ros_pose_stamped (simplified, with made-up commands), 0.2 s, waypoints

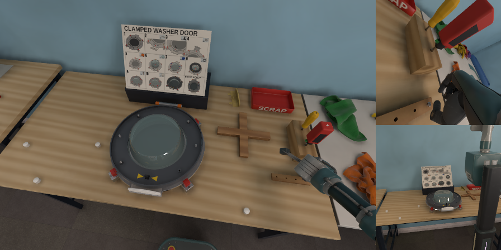R 454 -462 852, -12 -22 -97, 70 -71 7, 9, tips 17 29 106, 18 64 108, 7 43 74, -10 40 66, -21 39 59. Base. Camera 124 3 1604, 57 8 -82, 13 -99 0
pose: {position: {x: 0.4541, y: -0.4616, z: 0.8518}, orientation: {x: 0.919, y: 0.373, z: -0.100, w: 0.080}}
gripper: {position: 0.0092}
thumb: {thumb_x: 0.0173, thumb_y: 0.0294, thumb_z: 0.1059}
index: {index_x: 0.0175, index_y: 0.0643, index_z: 0.1079}
middle: {middle_x: 0.0066, middle_y: 0.0430, middle_z: 0.0739}
ring: {ring_x: -0.0103, ring_y: 0.0403, ring_z: 0.0655}
little: {little_x: -0.0214, little_y: 0.0393, little_z: 0.0591}
base: {forward: 0.0000, left: 0.0000, turn_left: 0.000}

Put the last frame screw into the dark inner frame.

pose: {position: {x: 0.4547, y: -0.4607, z: 0.8529}, orientation: {x: 0.919, y: 0.373, z: -0.100, w: 0.080}}
gripper: {position: 0.0097}
thumb: {thumb_x: 0.0173, thumb_y: 0.0287, thumb_z: 0.1066}
index: {index_x: 0.0175, index_y: 0.0642, index_z: 0.1078}
middle: {middle_x: 0.0066, middle_y: 0.0432, middle_z: 0.0736}
ring: {ring_x: -0.0104, ring_y: 0.0404, ring_z: 0.0648}
little: {little_x: -0.0218, little_y: 0.0394, little_z: 0.0585}
base: {forward: 0.0000, left: -0.0001, turn_left: 0.000}
